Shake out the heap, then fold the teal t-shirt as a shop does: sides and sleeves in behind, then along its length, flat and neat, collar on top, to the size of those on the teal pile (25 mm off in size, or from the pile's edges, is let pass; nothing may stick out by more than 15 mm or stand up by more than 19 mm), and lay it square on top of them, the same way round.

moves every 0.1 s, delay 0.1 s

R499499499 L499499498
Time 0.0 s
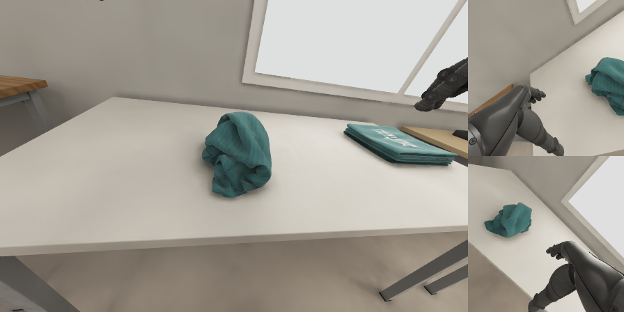C533 R579503302500600500472500596096t515488623i521606624m504606625r487607622l472604602e627505234 L458487312499600500528500404096t515512623i521394624m504394625r487393622l472396602e429490242 E481508

L499500499
hold
R499499499e502498500 Le498499501
Re503496499
Re505495498 L499499498e495495499
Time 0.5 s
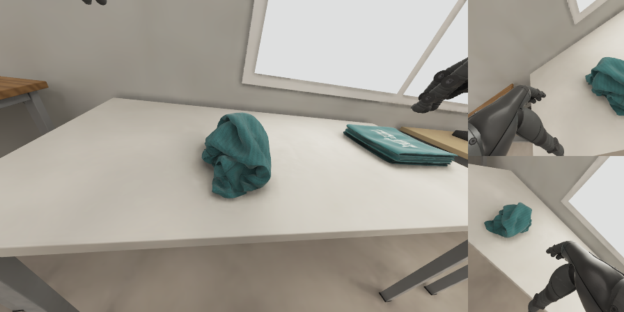C532 R579505303500600500472500596096t515488623i521606624m504606625r487607622l472604602e627506235 L458488313499600500528500404096t515512623i521394624m504394625r487393622l472396602e428492243 E481508

R500500499e505494499 L499501499e494495499
Re506493498 Le493494499
R499500499e506492498 Le493493498
Re506491497 Le493492498
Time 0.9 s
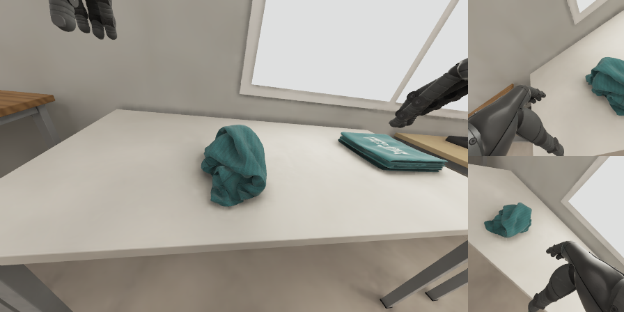C530 R577511307500600500471500596096t515488623i521606624m504606625r487607622l472604602e628510239 L456495317499600500529500404096t515512623i521394624m504394625r487393622l472396602e424496245 E481508

R499500499e507490497 Le493491497
Re507489497 L499500499e493489496
Re508488497 Le492489496
Re508487496 Le492488496
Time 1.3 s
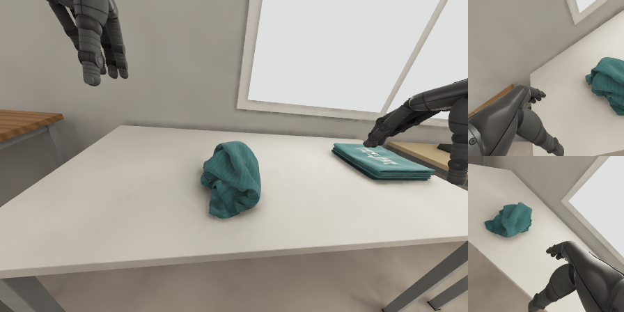C527 R575521314500600500471500596096t515488623i521606624m504606625r487607622l472604602e628516244 L454505322499600500529500404096t515512623i521394624m504394625r487393622l472396602e419502249 E481508

Re508486496 Le493487495
Re507485496 Le494487495
Re507485496 Le494486494
Re507484495 Le495485494
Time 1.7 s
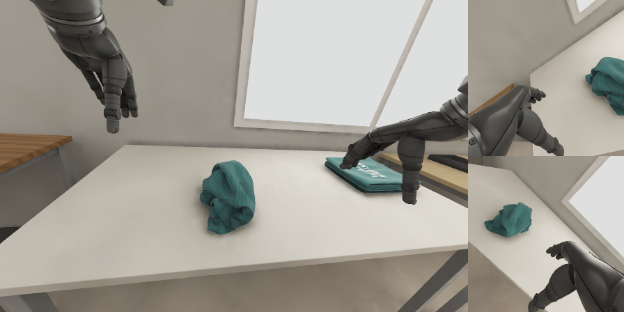C524 R572534322500600500470500595096t515488623i521606624m504606625r487607622l472604602e629523251 L451518330499600500530500405096t515512623i521394624m504394625r487393622l472396602e414509255 E481508

Re507485496 Le495486494
Re506484496 Le496486494
Re506485496 Le497486495
Re506485496 Le497486495
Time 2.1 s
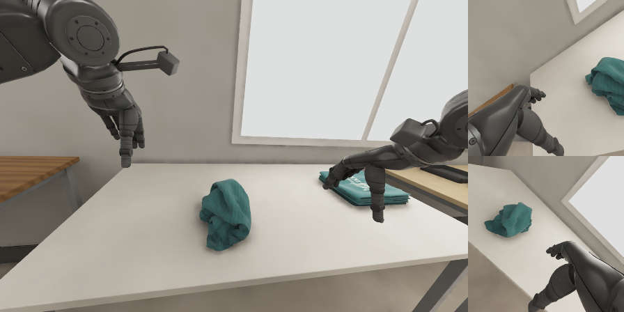C520 R569547331500600500469500595096t515488623i521606624m504606625r487607622l472604602e629530258 L448531338499600500530500405096t515512623i521394624m504394625r487393622l472396602e409516259 E481508

Re506484496 Le497486495
Re505483496 Le497485494
Re505483496 Le498485494
Re504484496 Le498485495
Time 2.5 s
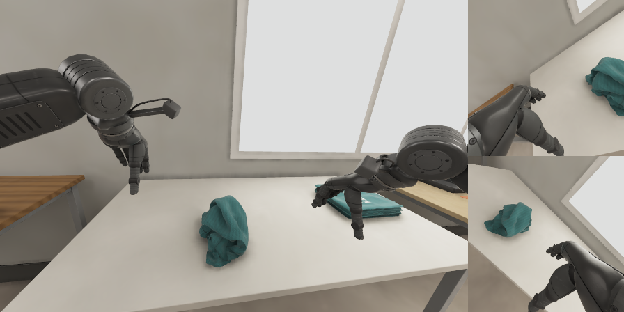C517 R566560338500600500469500595096t515488623i521606624m504606625r487607622l472604602e629535264 L445543345499600500531500405096t515512623i521394624m504394625r487393622l472396602e405523264 E481508

Re504484497 Le499486495
R500499498e504485497 L499499498e499487496
Re504484497 L499498498e499486496
Re503482497 Le499485496
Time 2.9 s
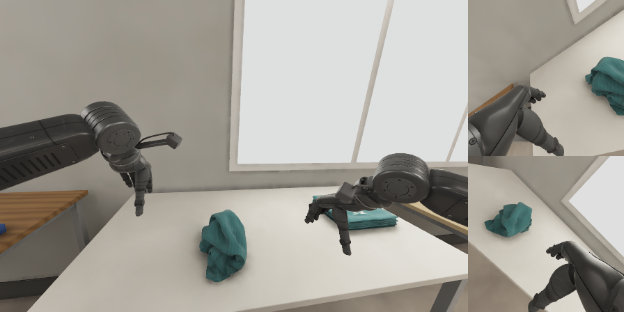C514 R564571345500600500469500595096t515488623i521606624m504606625r487607622l472604602e628540269 L443554351499600500531500405096t515512623i521394624m504394625r487393622l472396602e403528268 E481508

R499498499e503481498 Le499485496
Re502482498 Le500485496
Re502484498 Le500487497
Re502485498 Le500488498
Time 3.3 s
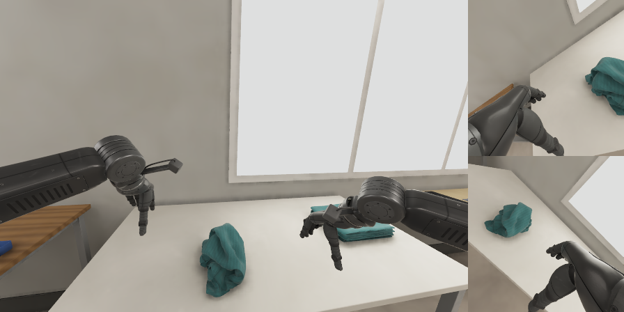C512 R562582350500600500469500595096t515488623i521606624m504606625r487607622l472604602e627543274 L441565357499600500531500405096t515512623i521394624m504394625r487393622l472396602e400533272 E481508

Re502485499 Le500488498
Re502484499 L499498498e500487498
R500498498e502483499 L499498498e500487498
Re501482499 Le500486498
